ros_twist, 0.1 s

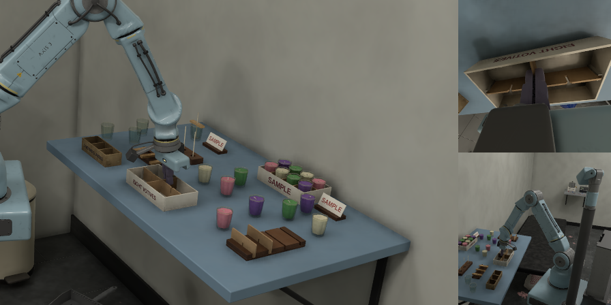R 530 -22 37, 13 4 -99, 29 -96 0, 2. Base. Camera 20 -1760 806, 34 87 -35, 94 -32 11

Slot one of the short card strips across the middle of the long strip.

twist: {linear: {x: -0.001, y: 0.003, z: -0.004}, angular: {x: -0.03, y: 0.03, z: -0.04}}
gripper: {position: 0.017}
cmd_vel: {linear: {x: 0.000, y: 0.000}, angular: {z: 0.00}}
